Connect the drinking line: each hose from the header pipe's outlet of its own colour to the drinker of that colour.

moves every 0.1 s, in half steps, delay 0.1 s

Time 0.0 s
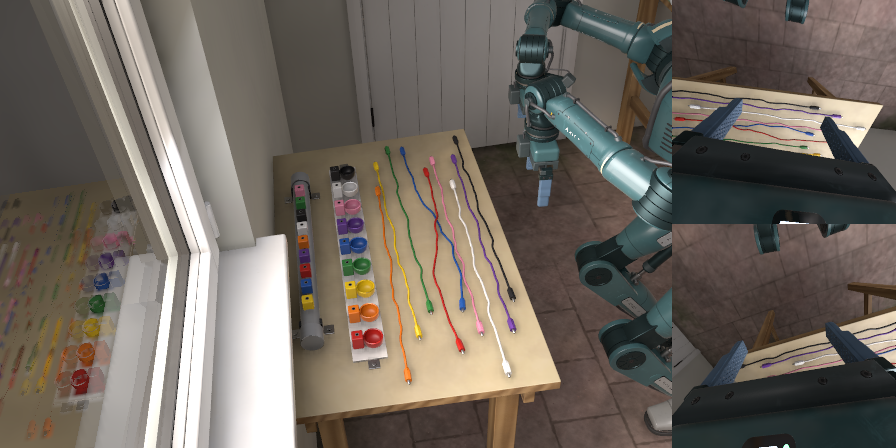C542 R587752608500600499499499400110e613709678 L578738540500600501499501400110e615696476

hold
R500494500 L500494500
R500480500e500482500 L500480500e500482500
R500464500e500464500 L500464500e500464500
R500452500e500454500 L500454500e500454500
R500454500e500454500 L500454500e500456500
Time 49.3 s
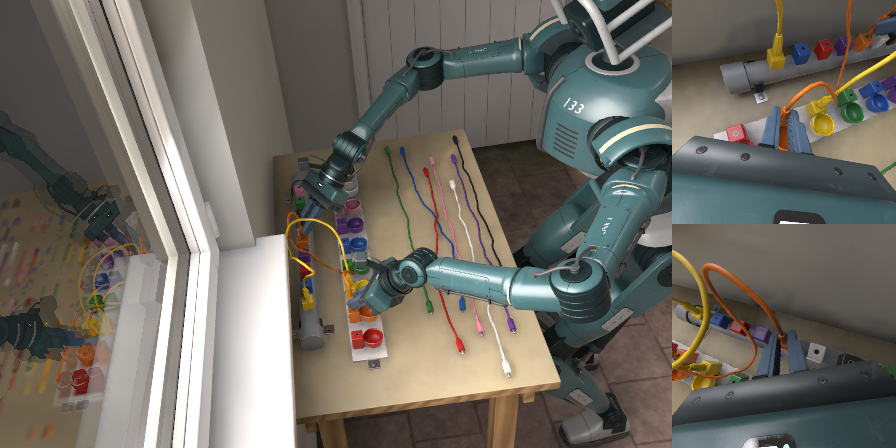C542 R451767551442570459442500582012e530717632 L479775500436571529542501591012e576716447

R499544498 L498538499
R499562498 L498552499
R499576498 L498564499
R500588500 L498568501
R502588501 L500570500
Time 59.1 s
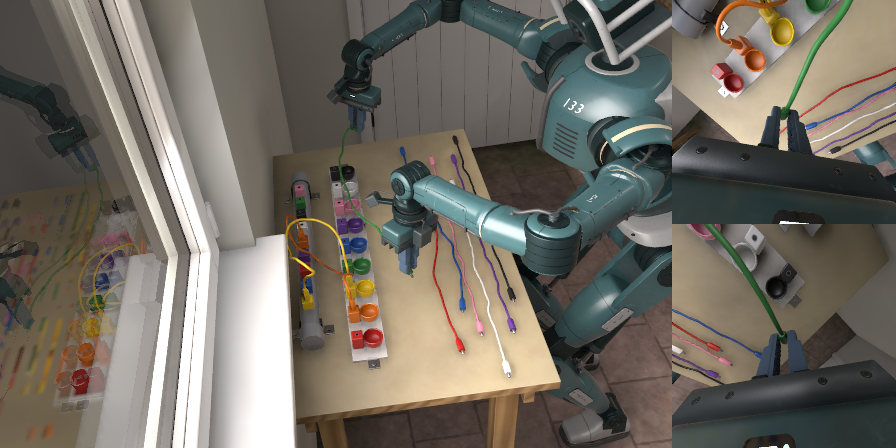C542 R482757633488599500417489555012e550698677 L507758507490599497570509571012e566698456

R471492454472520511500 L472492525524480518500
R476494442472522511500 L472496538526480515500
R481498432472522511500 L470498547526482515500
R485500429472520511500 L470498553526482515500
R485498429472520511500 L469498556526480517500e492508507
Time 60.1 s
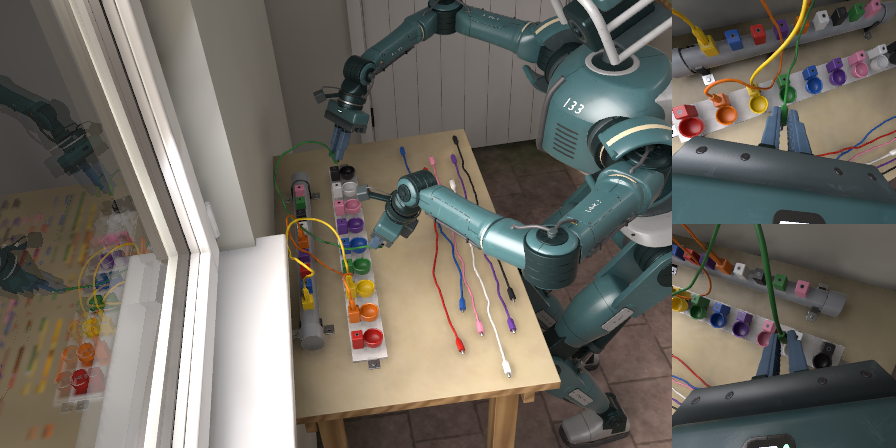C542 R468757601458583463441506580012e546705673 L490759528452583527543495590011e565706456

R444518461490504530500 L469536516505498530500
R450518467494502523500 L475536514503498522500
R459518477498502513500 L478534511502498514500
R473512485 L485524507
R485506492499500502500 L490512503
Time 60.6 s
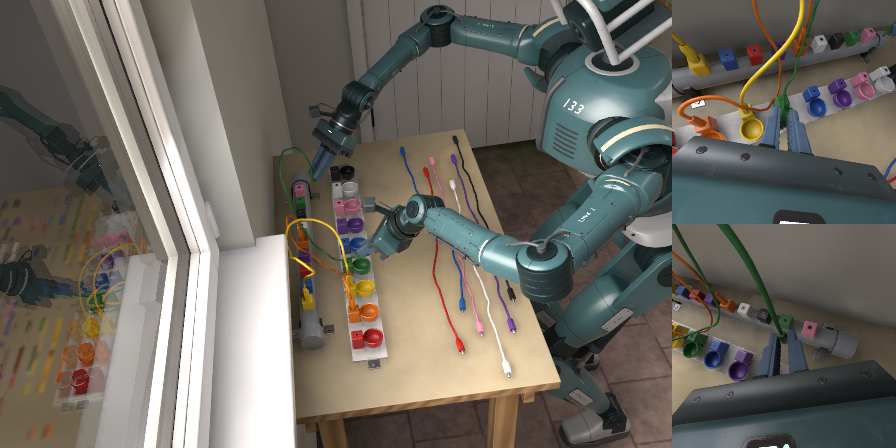C542 R456762592442571459442500582012e541709666 L483769531436571529541501591011e563715458

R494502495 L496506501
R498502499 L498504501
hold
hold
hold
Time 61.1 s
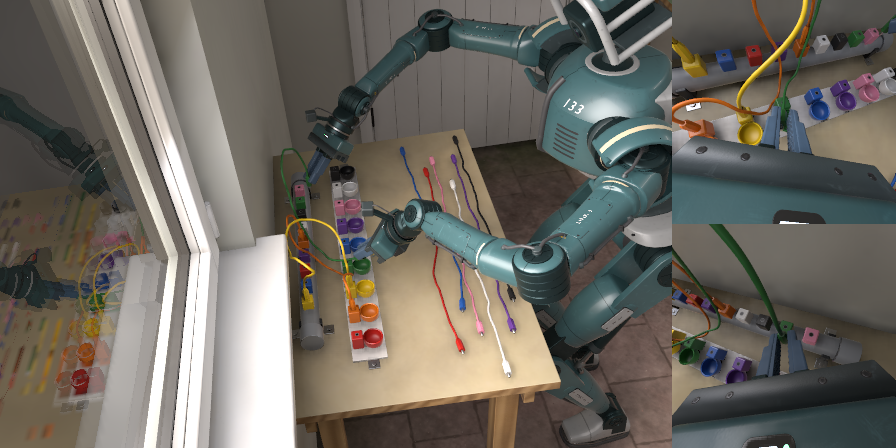C542 R454762591442570459442500582012e540710665 L482770532436571529541501591011e563715458

hold
R481508487 L480508510e486496515
R463516476 L462516518
R464520478 L462518518
R478514488 L476514511
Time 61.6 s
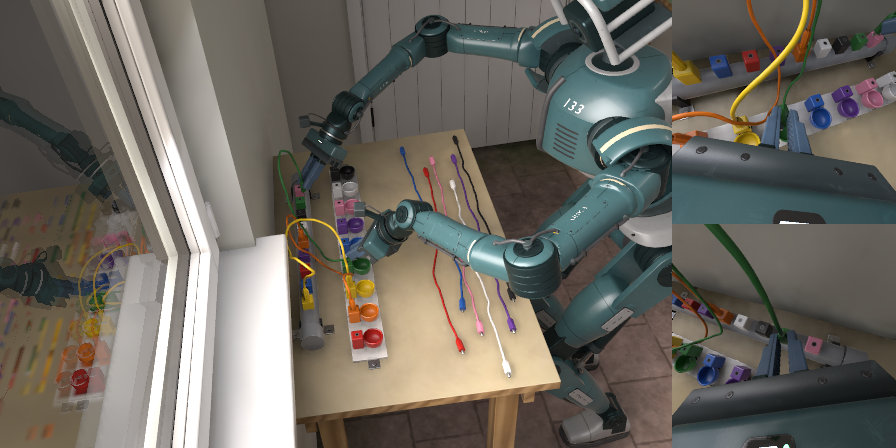C542 R449765587442570459442500582012e537712659 L476773534436571528541501591011e559715463

R490512495 L490512507
R497514497 L497514503
R499520498 L500520500
R500524500 L502528499
R500524500 L500528500
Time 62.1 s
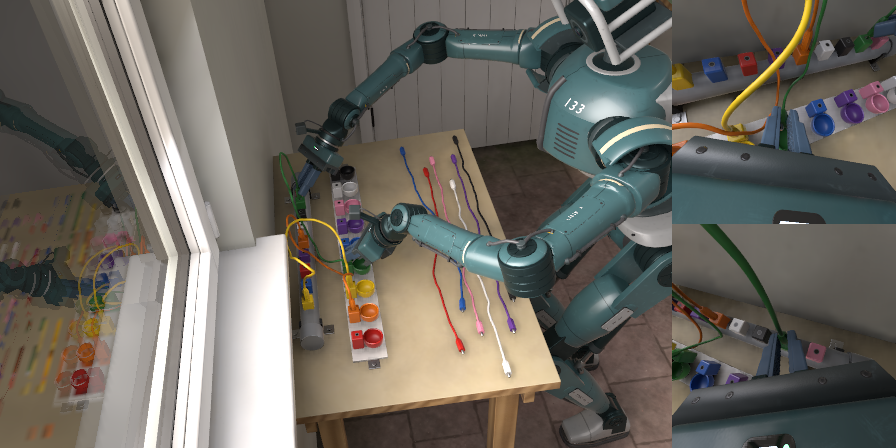C542 R447767587441569459442500582012e536714657 L476776535435570529541501591011e558718464

R500522500
hold
hold
hold
R498540501 L496530501
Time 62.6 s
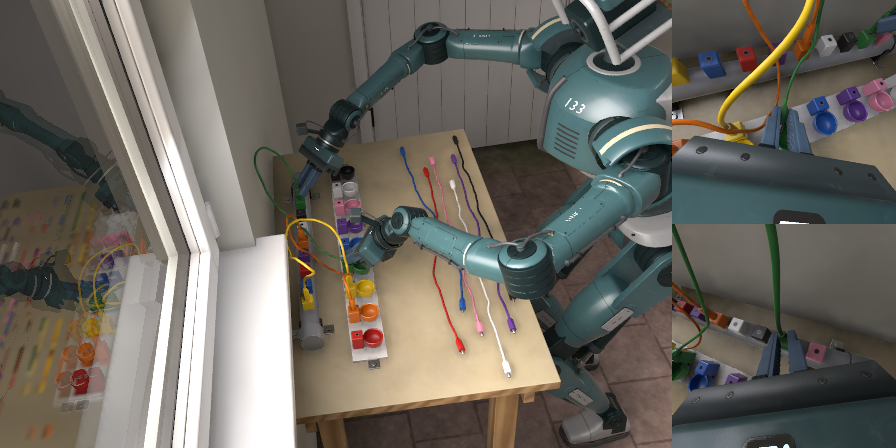C542 R448767587441569458442500582012e536715657 L475777535435570529541501591011e558719464

R498558501 L496546501
R498572499 L498560501
R498582499 L498574501e493520512
R500580500 L498576501e492522515
R500576500 L498572501e493518512
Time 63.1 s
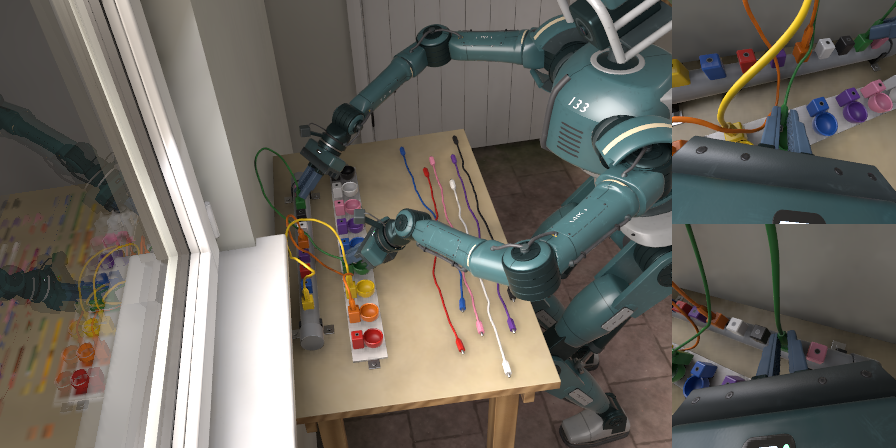C542 R447769586437564456442500582012e537717657 L475778535431567529541502591011e558721464

R500550500 L498546501e494504508
R500524500 L498520501e495488504
R500510500 L498506499e495484504
R500500500 L499496498e495482504
R500498500 L499494498e497490503
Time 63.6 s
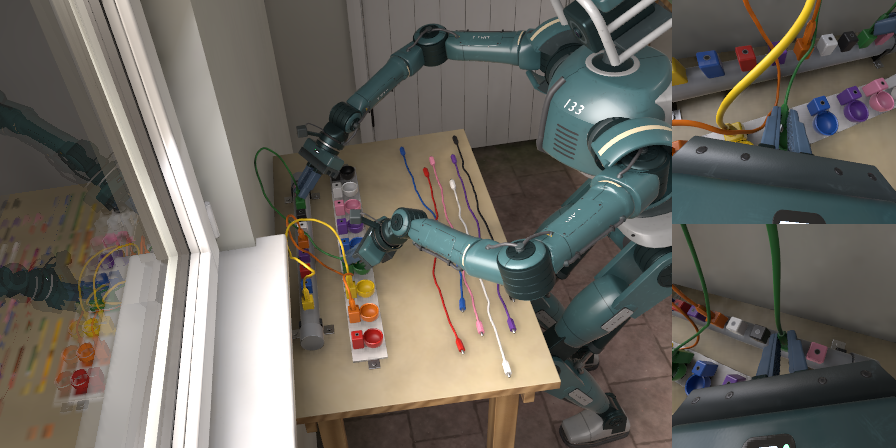C542 R447769586441569458442500582012e536715657 L475778535436571529541501591011e557718464

hold
hold
hold
L500492500
L499484498
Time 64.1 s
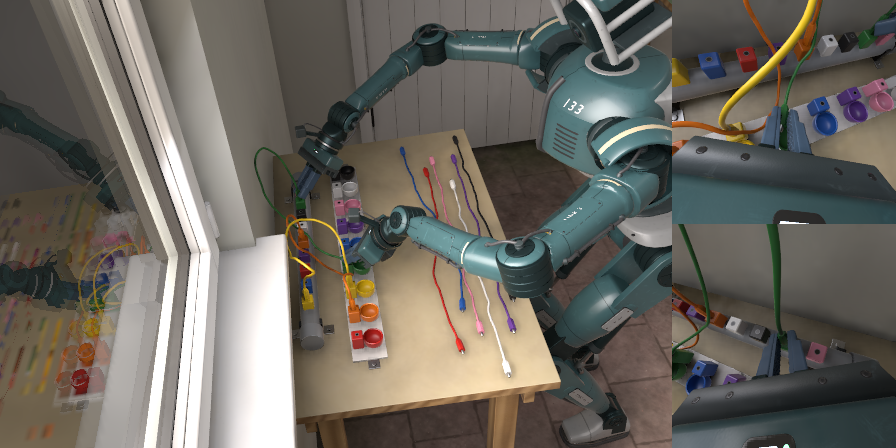C542 R447769586442570459442500582012e536715656 L475776535436571529541501591011e558717464

L499480498
L502482499
L513482496
L524484490
L531490484
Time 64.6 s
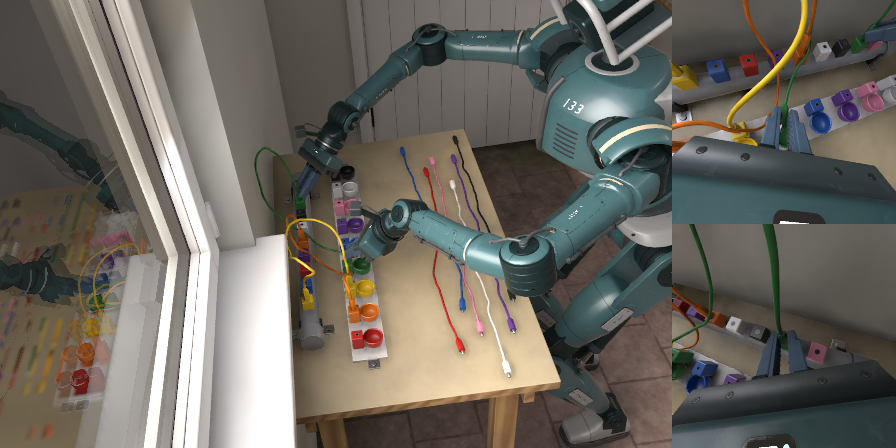C542 R447769586442570459442500582012e536715656 L478771534436571529541501591011e559715462

L531494484
L522498491
L510500497
hold
hold
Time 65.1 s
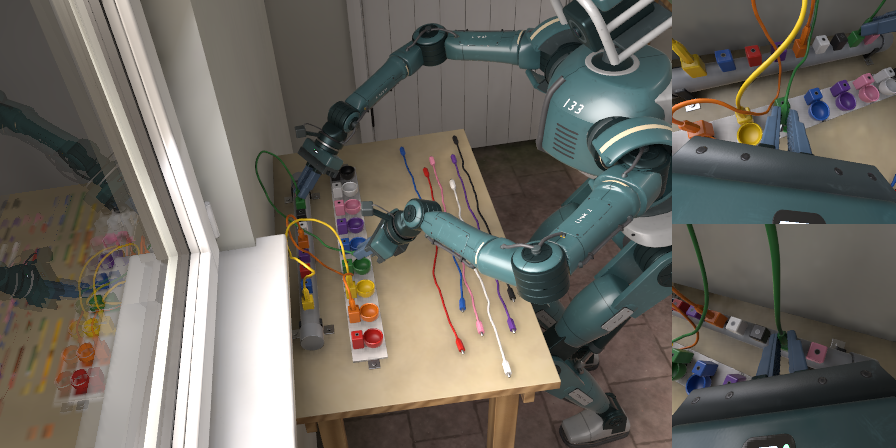C542 R447769586442570459442500582012e536715656 L482770532436571529541501591011e563715458

L503488497498502499500
L511478495496504499500
Re500498500 L526470488493510496500e513466488
L539470484487518491500
L545476478482524489500
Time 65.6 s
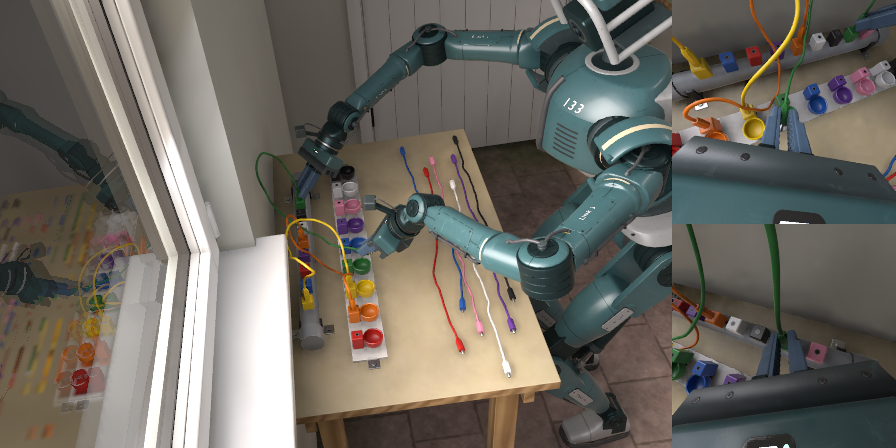C542 R447769586442570459442500582012e536715656 L487764530440575529548504588011e565708456

L546494473479526486500
L537508472479528486500
L531518472479530486500
L527520471479530486500
L527520471479528486500
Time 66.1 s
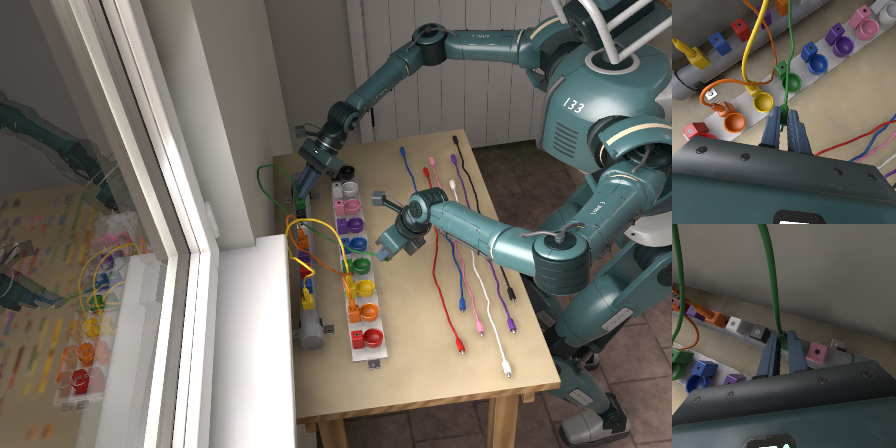C542 R447769586442570459442500582012e536715656 L497766522459587527570512570011e569704453

L527522471477528486500
L525522472478528488500
L525520472479530486500
L524520470479528486500
L524520470479528487500
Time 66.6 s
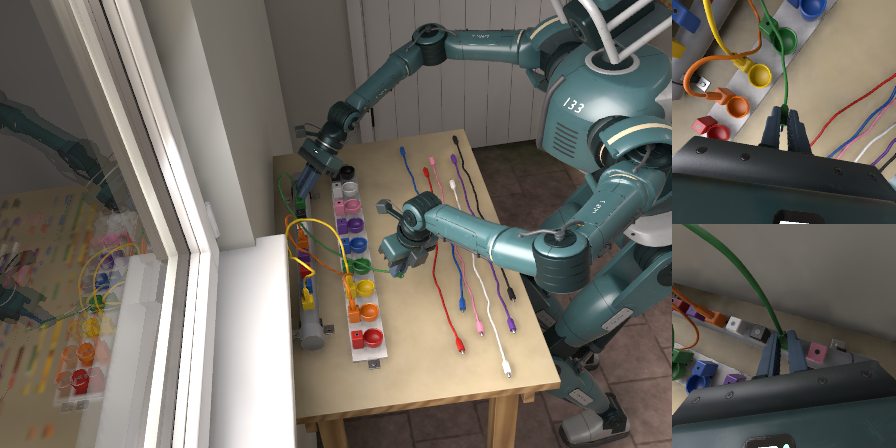C542 R447769586442570459442500582012e536715656 L504772514477596517588512546011e568703453

L525520467477530486500
L525520467477530486500
L524520470479528486500
L521526475481526487500
L516534478482524489500
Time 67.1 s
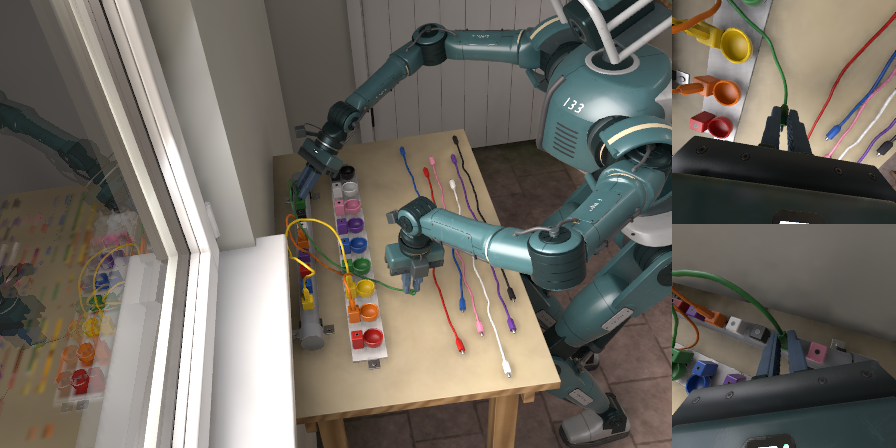C542 R447769586442570459442500582012e536715656 L511778506493600503598507519011e567703455

L510542486484520490500
L506544494487516491500
L503536497490510495500e482504518
L502526499495508497513
hold
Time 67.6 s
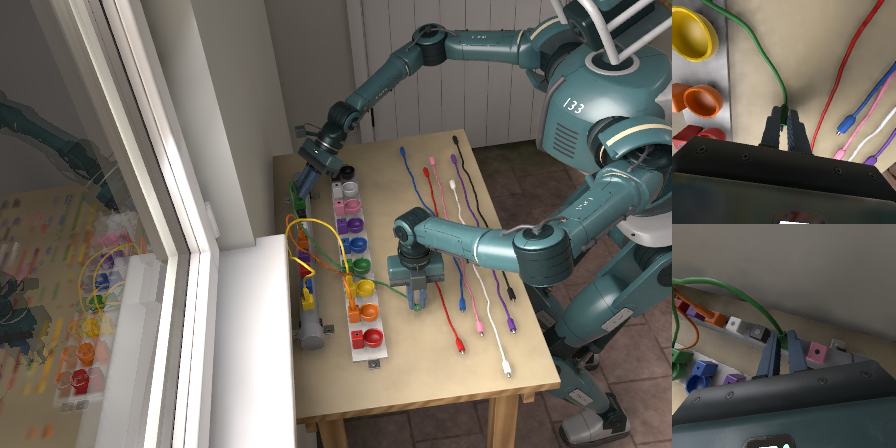C542 R447769586442570459442500582012e536715656 L512786504499600493600502505015e562705459

hold
hold
hold
L500488500
L500474500498500501500
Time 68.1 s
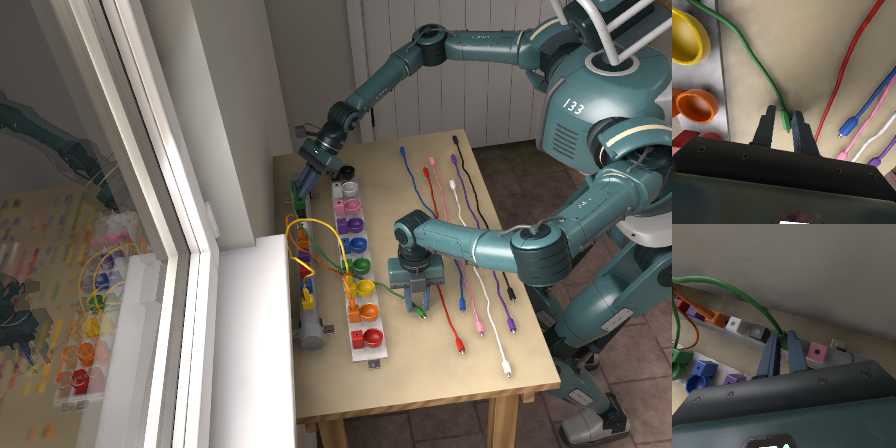C542 R447769586442570459442500582012e536715656 L512787504499600493600501505024e562705459

L500464500492500500500
L501462502487498500500
L501470504480498498500
L503480503472498498500
L503486503468498497500
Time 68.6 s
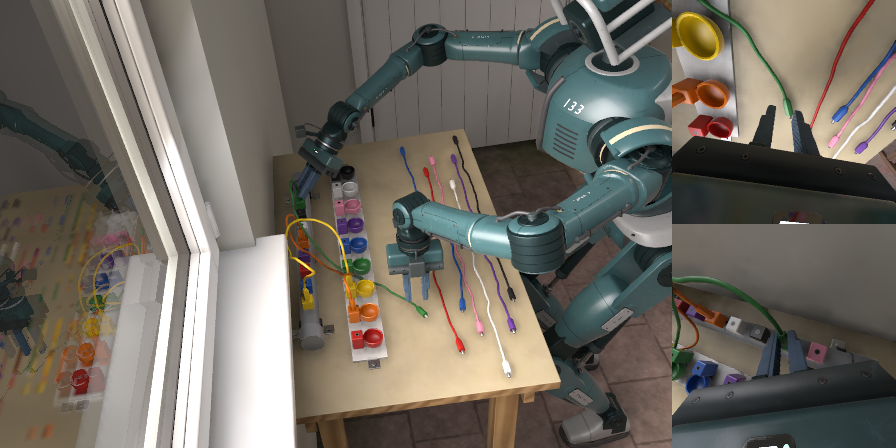C542 R447769586442570459442500582012e536715656 L512779505500598478600501506024e559700464

L501486504470498497500
L501486504472498498500
L501488504474498497500
L501492504480500498500
L501496502487500500500
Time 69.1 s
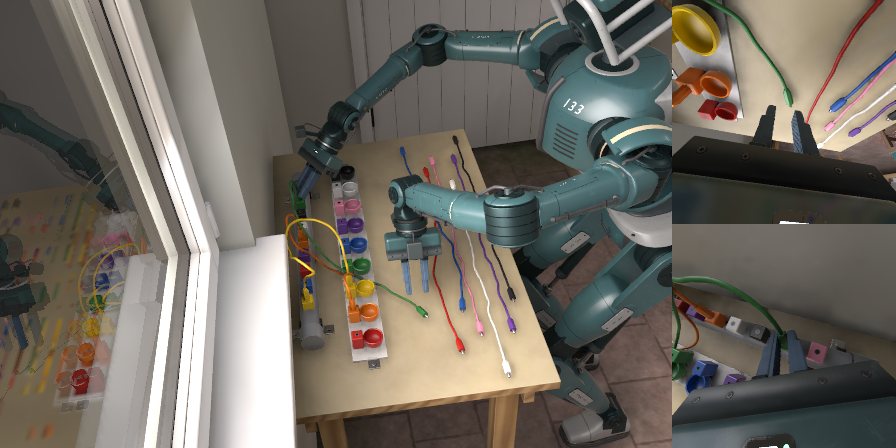C542 R447769586442570459442500582012e536715656 L513776506503589455600500507024e552697475

hold
L502500499498500501500
L500498500498500501500
L501498502
hold
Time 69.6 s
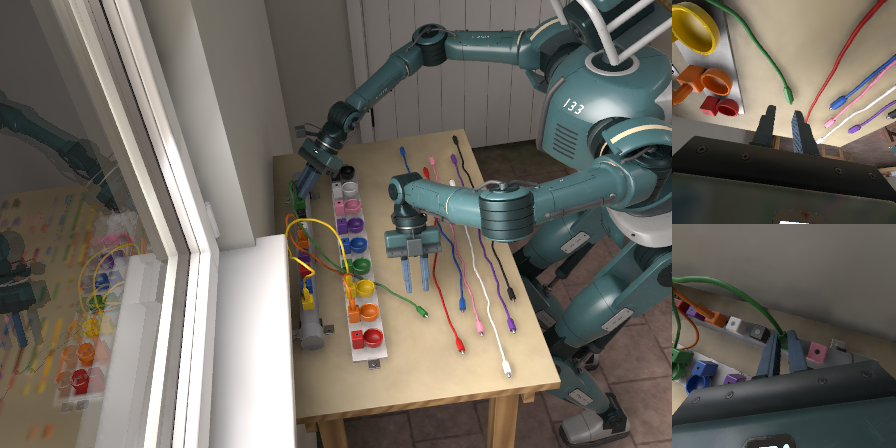C542 R447769586442570459442500582012e536715656 L513775506503588452600501507024e551697476

hold
L501502498498496499500
L501502496495492497500
L502502493491484497500
L504502493486478496500
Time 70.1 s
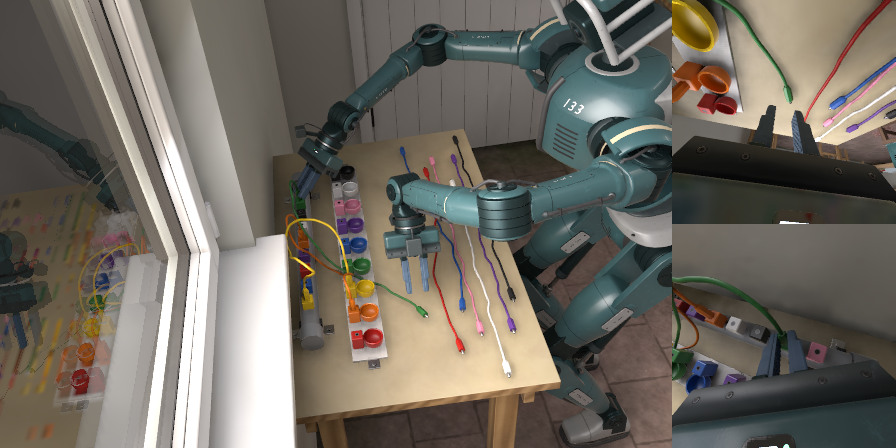C542 R447769586442570459442500582012e536715656 L513776505508586449599499514024e550698478

L503504491484476495500
L505504490484476495500
L505504490484476496500
L505502490484474496500
L503502491484474495500
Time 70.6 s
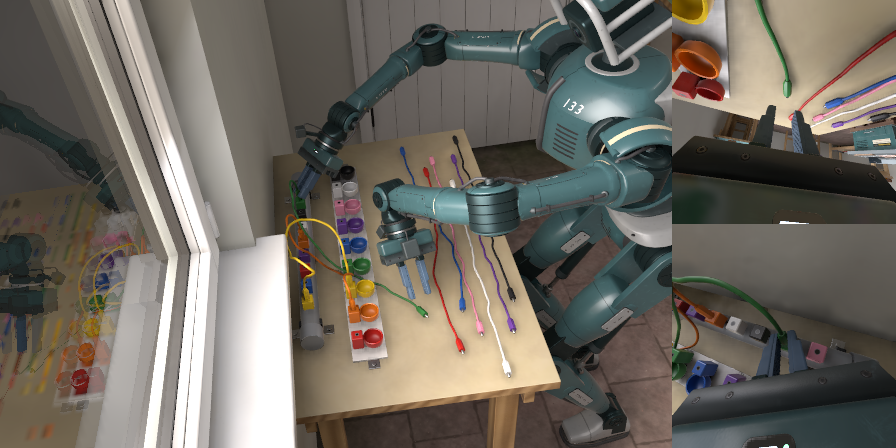C542 R447769586442570459442500582012e536715656 L514776503524577441593499537024e546701485

L504504493486478494500
L503502495491486497500
L501500498494492500500
L501500498496494501500
L501500498498496499500
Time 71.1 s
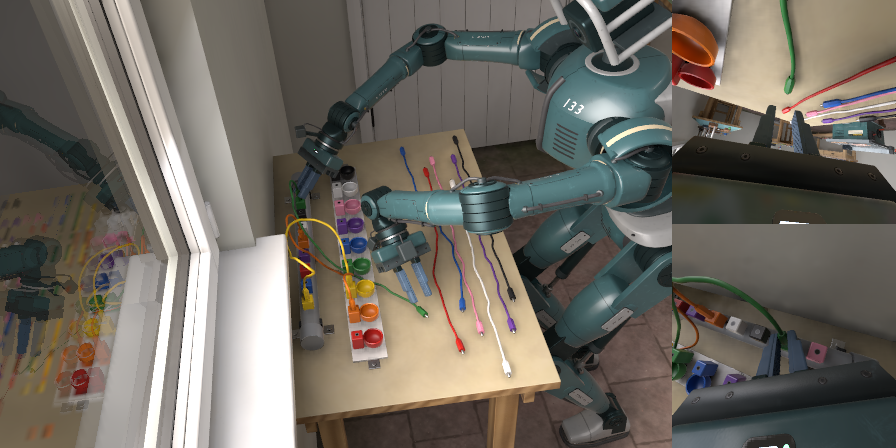C542 R447769586442570459442500582012e536715656 L515777502535571438587500549024e544704489

hold
hold
hold
L501522502501500502497
L499542504
